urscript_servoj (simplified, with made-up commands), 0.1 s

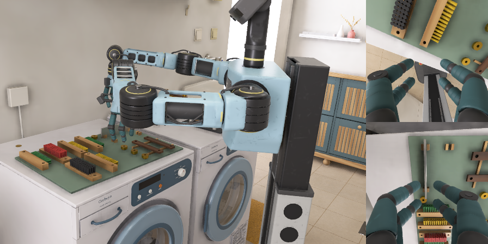R joints 90 45 -83 59 -94 96 47, 590 -362 998, 0 -1 -100, -83 56 0, 20, tips 19 -18 131, 19 18 131, -19 18 131, -19 -18 131. L joints 88 12 -83 86 -92 97 -26, 462 -9 997, 0 0 -100, -17 -99 0, 42, tips 18 29 131, 19 -29 131, -19 -30 131, -19 30 131. Torso joints 700. Base. Camera 167 1112 1420, 8 -95 -30, -99 -10 6
right: servoj([1.5658, 0.7825, -1.4449, 1.0216, -1.6394, 1.6703, 0.8287])
right: rq_move(209)
right: set_thumb([0.019, -0.018, 0.131])
right: set_index([0.019, 0.018, 0.131])
right: set_middle([-0.019, 0.018, 0.131])
right: set_ring([-0.019, -0.018, 0.131])
left: servoj([1.5419, 0.2143, -1.4414, 1.4982, -1.6086, 1.6923, -0.4580])
left: rq_move(158)
left: set_thumb([0.018, 0.029, 0.131])
left: set_index([0.019, -0.029, 0.131])
left: set_middle([-0.019, -0.030, 0.131])
left: set_ring([-0.019, 0.030, 0.131])
set_torso([0.700])
set_base([0.000, 0.000, 0.0000])

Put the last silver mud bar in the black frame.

right: servoj([1.5664, 0.7757, -1.4453, 1.0183, -1.6401, 1.6710, 0.8323])
right: set_middle([-0.019, 0.018, 0.132])
left: servoj([1.5406, 0.2217, -1.4413, 1.5007, -1.6086, 1.6913, -0.4632])
left: set_middle([-0.019, -0.030, 0.132])
set_base([0.000, -0.001, -0.0019])
